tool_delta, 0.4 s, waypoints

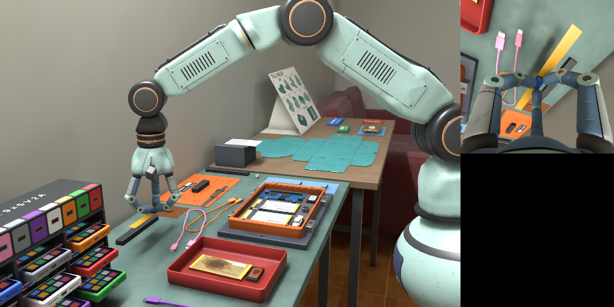R -174 376 909, -1 100 0, -93 -1 38, 17, tips 0 -11 132, 17 9 132, -18 9 132. Base. Camera 445, -1 26 96, 100 3 0

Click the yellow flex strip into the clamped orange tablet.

R395382489505499500485t500502498i493497496m506498497 B500500500
